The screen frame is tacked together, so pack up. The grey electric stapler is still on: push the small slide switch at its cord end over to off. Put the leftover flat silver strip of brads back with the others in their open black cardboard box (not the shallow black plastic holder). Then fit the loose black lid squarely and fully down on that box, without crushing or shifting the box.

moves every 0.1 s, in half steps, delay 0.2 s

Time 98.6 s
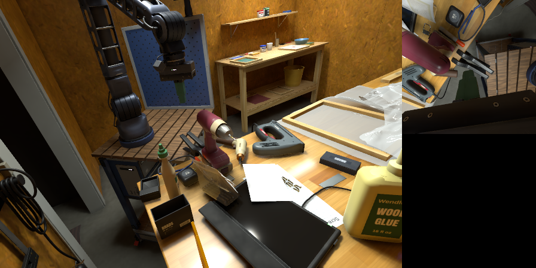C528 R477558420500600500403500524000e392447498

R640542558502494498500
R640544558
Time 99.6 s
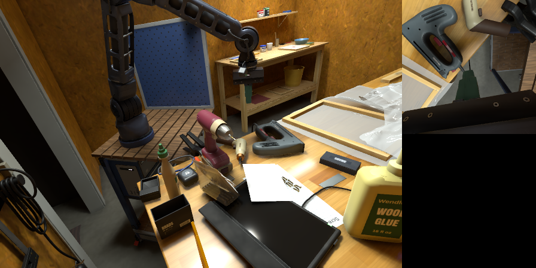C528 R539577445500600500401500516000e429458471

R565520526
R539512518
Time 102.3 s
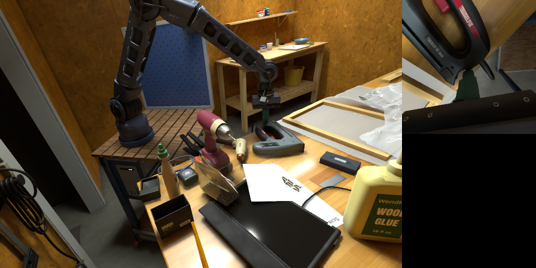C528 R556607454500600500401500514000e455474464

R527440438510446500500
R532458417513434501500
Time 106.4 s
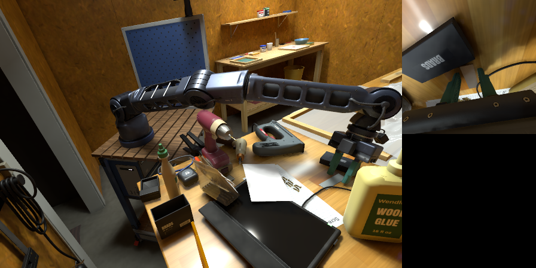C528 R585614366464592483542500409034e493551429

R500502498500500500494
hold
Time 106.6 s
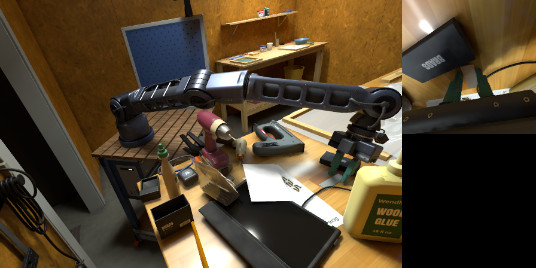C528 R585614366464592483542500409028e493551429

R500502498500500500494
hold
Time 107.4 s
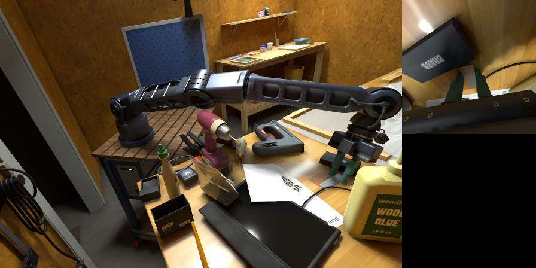C528 R585614366465592484543500410024e492550428

R477418499518500461500
R456392477514500472500
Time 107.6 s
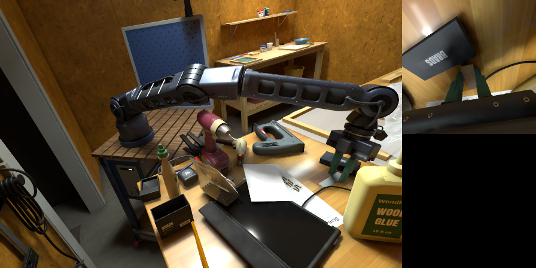C528 R585612367474596488543500410024e486543423

R429384457510500479500
R408396445509500484500
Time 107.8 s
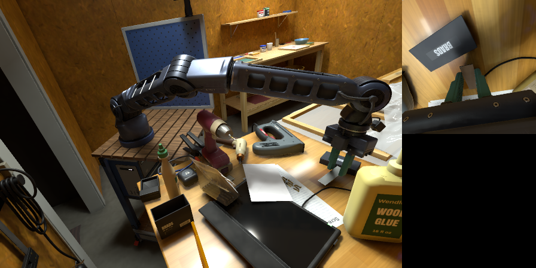C528 R583604367488599494543500410024e472528416

R388416441507500486500
R380432441507500486500
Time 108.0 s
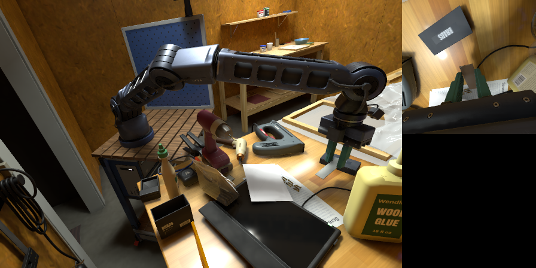C528 R579596364493600496543500410024e468524414

R372444443507500486500e362430460
R366452442507498486500e359436464
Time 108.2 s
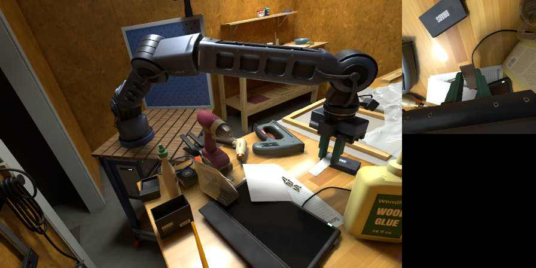C528 R569588359498600498543500410024e457516411

R362460445509498486500
R361466449509498486500
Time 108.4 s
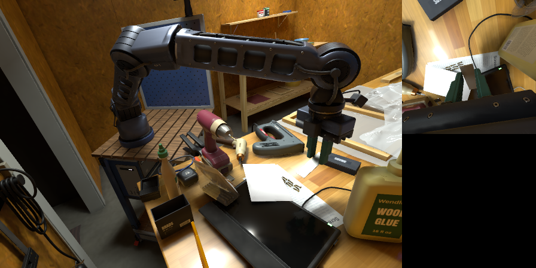C528 R558583354502600500543500410024e445509408

R360472452507500486500
R358476454507500486500
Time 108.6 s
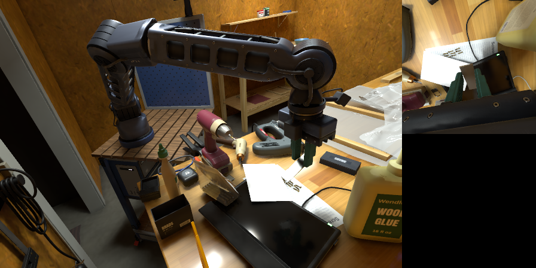C528 R546579349506600503543500410024e432504405

R356478455507500486500
R355480457509500486500e365474494
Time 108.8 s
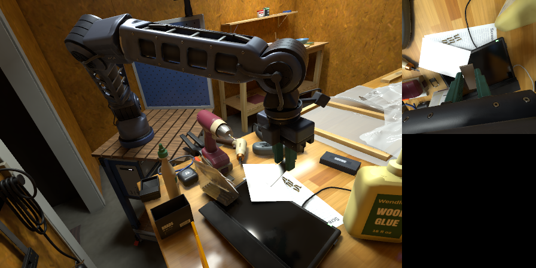C528 R534577344511599505544500410024e420499403

R356482461507500486500e366478498
R354484463507498486500
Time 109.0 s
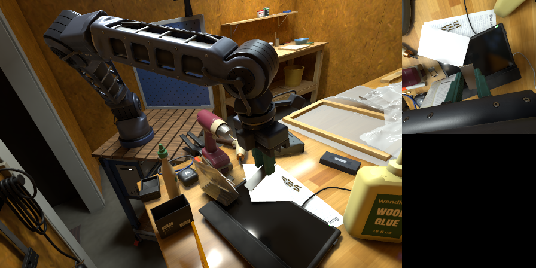C528 R518575339516598508544500410024e402494403

R353484468507498486500
R351486468507498486500
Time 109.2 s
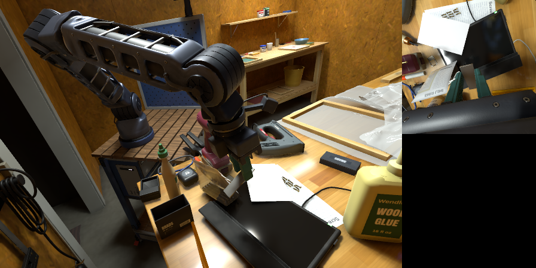C528 R508573337520598509543500410024e396493403

R352488472509500486500
R355490476507500486500
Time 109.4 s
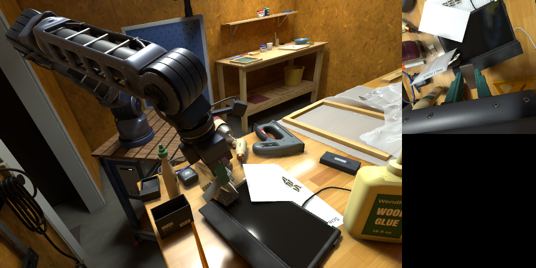C528 R495572334524596511544500410024e385492404

R368490481506500488500
R386490485505500493500
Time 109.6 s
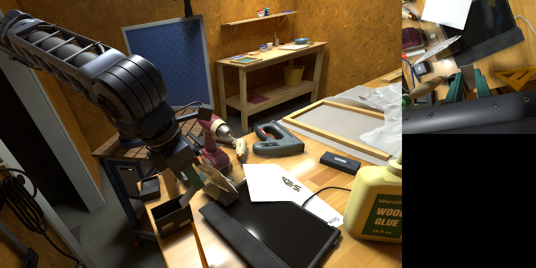C528 R482571331528595514544500410024e374490405

R416494490
R441496493
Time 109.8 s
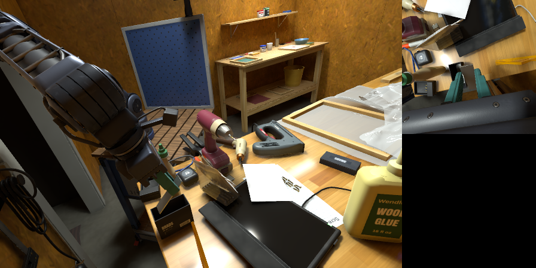C528 R470570329532594515544500410024e364490407

R469498497
hold
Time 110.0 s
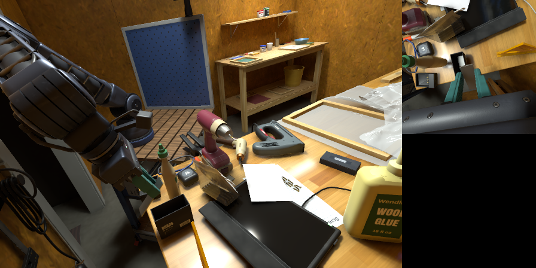C528 R461569328533593516544500410024e358490409

hold
hold
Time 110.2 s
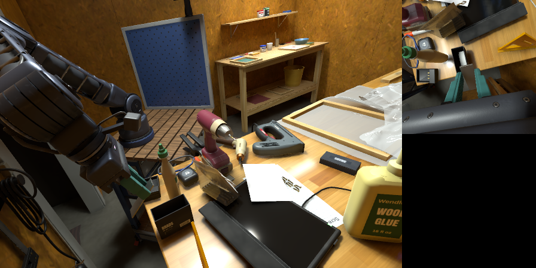C528 R457569328533593517544500410024e356489410

R507506511503498493500e482512494
R514514524507498486500
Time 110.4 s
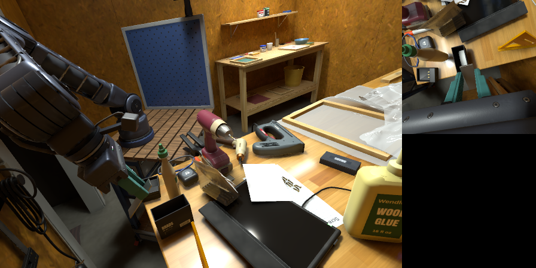C528 R457569328533593517544500410024e356489410

R521524538511498477500
R526532550514500472500
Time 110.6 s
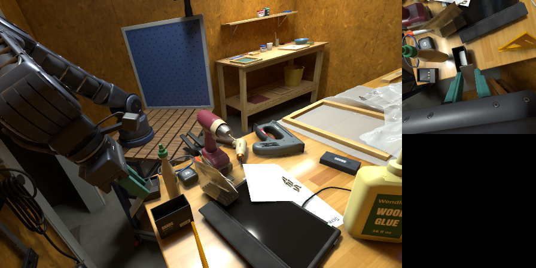C528 R458570329535592518545500411024e356490410

R526542550514500470500
R520550545514500472500
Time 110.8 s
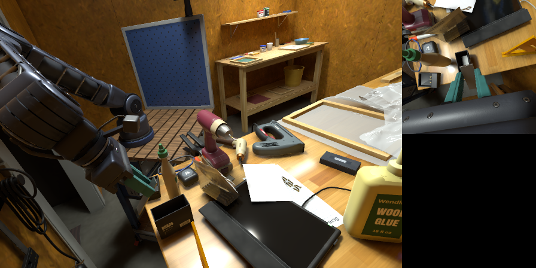C528 R460572332541589521545500411024e352492409

R511564528
R498574511
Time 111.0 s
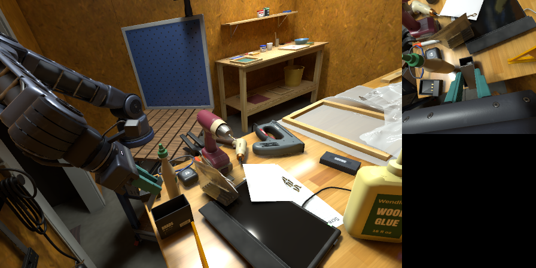C528 R462576337549584525545500411024e347495407

R494574501
R491564496
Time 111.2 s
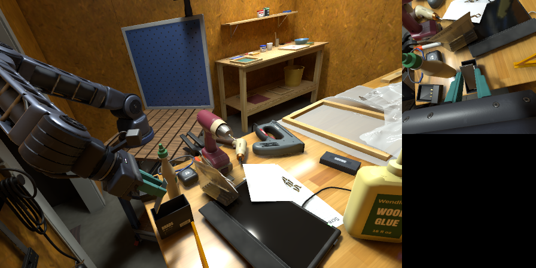C528 R463582339553580527545500411024e343500405

R493548497
R495536497500500500510
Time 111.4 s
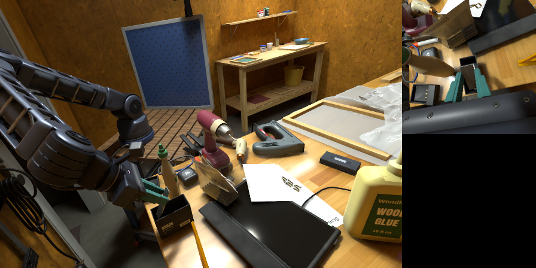C528 R462588339553580527545500411024e342503403

R498522498500500500509
hold
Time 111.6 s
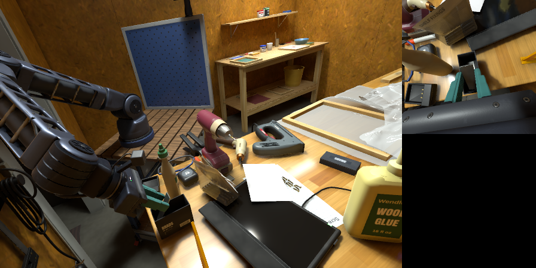C528 R461593339553580527545500411024e341505402

hold
hold
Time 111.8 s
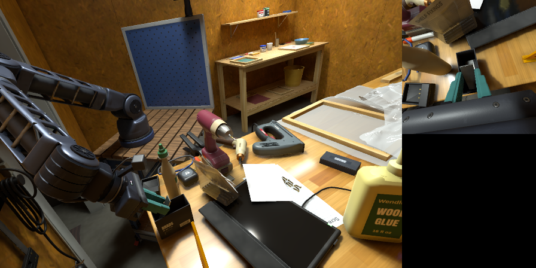C528 R461594339554580527545500411024e341506401

hold
hold
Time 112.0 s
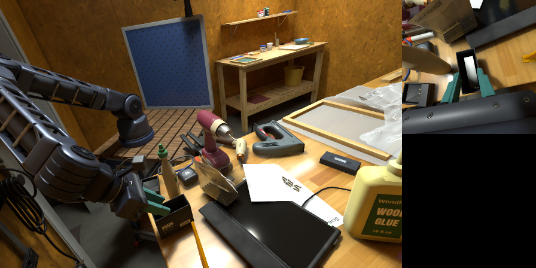C528 R461595339554580527545500411033e341506401

hold
R502478500
R510456498498504502500
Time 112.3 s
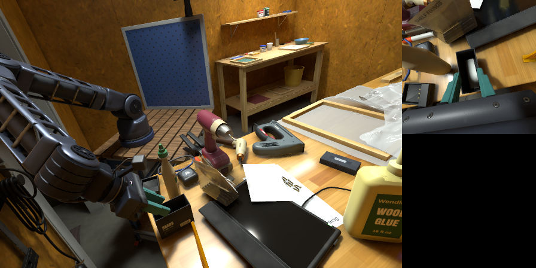C528 R461595339553580527545500411033e341506401

R530428495497514505500
R554414494496522509500
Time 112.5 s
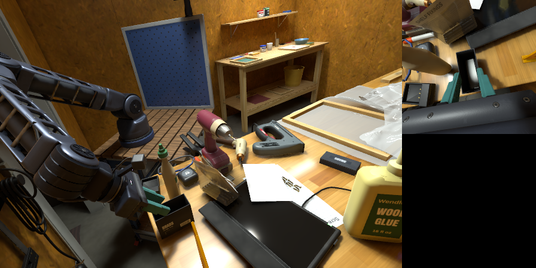C528 R461593338554580527545500411033e341506401

R583408495495530513500
R604412499494536518530
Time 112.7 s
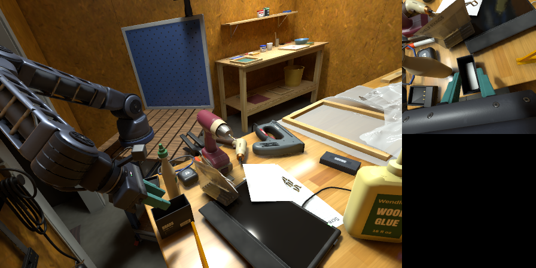C528 R464586338553581524541500409033e343502403

R623426507494538518500
R633444517496538517500
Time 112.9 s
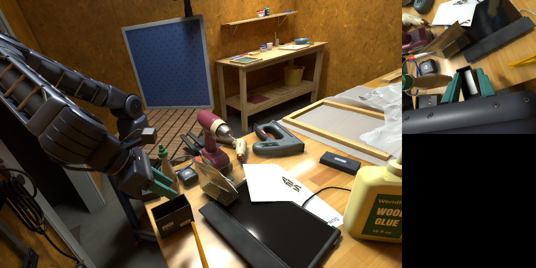C528 R472578337552584518532500405033e350495407

R641466523498538517500
R644484529498538519500
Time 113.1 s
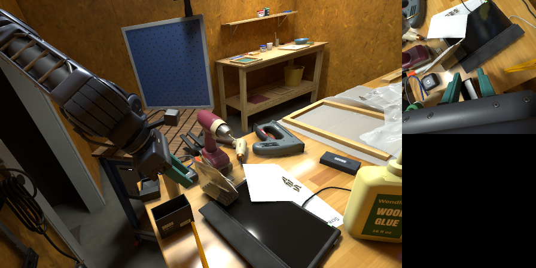C528 R483572338548587511521500402036e361487411

R643500533498538519500e645474524
R642512537498538519500e643486523
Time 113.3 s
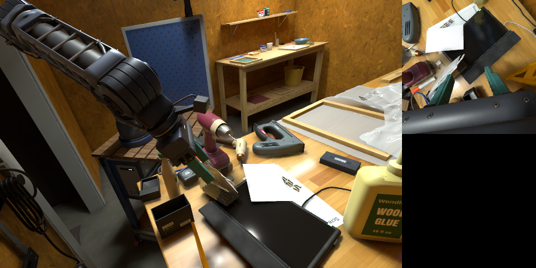C528 R495569340544590505509501400063e373482414

R638522540500540518500
R637530543502540518500
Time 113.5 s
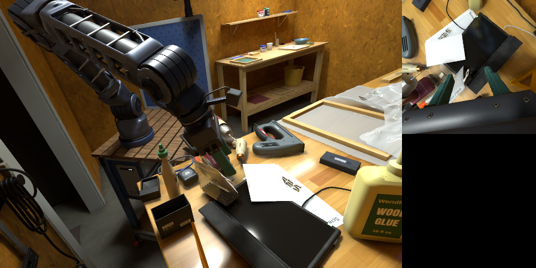C528 R508570343539592500498501400063e386479416

R635536545502538518500
R634542548504538518500
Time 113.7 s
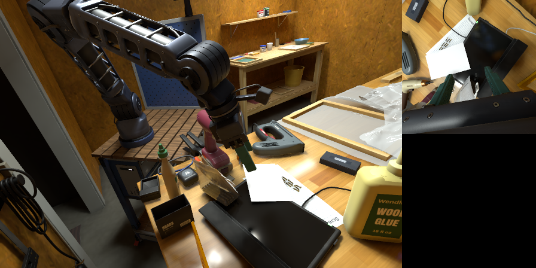C528 R520572347533594496486501401063e399479417

R633546552504538518500
R630550550506538517500
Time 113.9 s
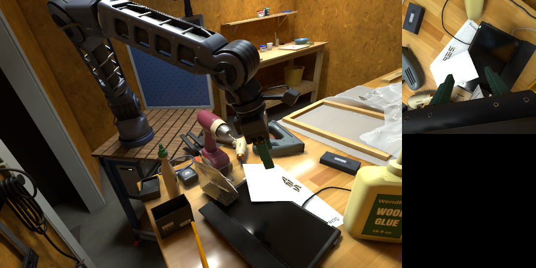C528 R535576352526596493471501404063e418482419

R629552555508538517500
R627554555508538517500
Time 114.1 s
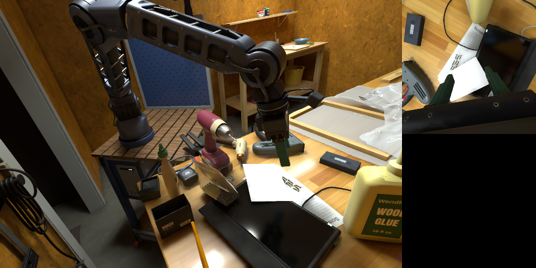C528 R544579355521597492463500407063e425484420

R626554559510538516500
R626554559509538514500
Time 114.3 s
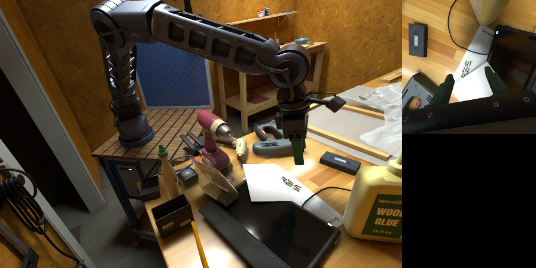C528 R555584360515599492452501412063e437489421

R625554562511538514500
R621552563511536512500
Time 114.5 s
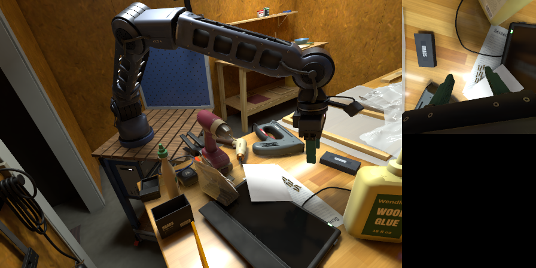C528 R566588365509599494442500418063e450496422

R610546559509530510500
R592536553506520507500
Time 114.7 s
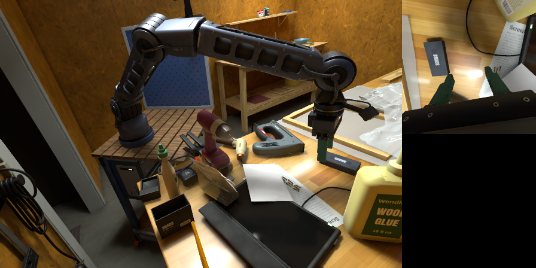C528 R577593370505600497433501426063e461504424

R571526541503510503500
R549516528
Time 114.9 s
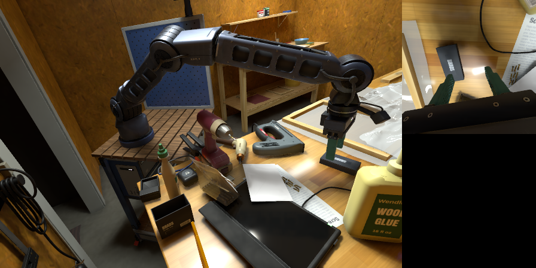C528 R587597376501600499427500432063e472514427

R526508515
hold
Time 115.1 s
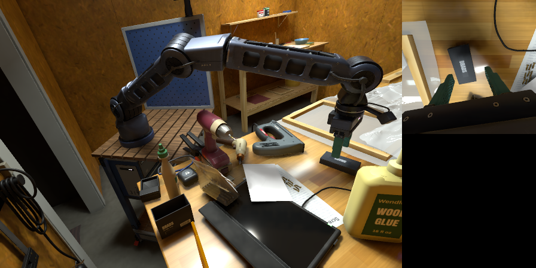C528 R593599379500600500425500434063e479520429

hold
R500500500
